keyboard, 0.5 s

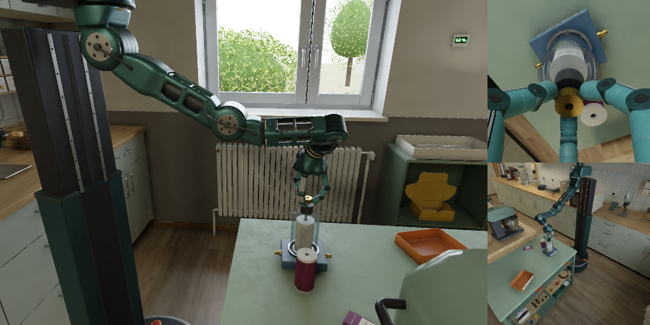R 193 420 798, -1 100 0, 46 0 -89, 28, tips 0 -22 152, 19 11 151, -20 11 152. Base. Camera 640, 0 35 94, 100 0 0

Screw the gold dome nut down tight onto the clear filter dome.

> x18 thumb 0 5 -1 index -5 -3 -1 middle 6 -4 -1
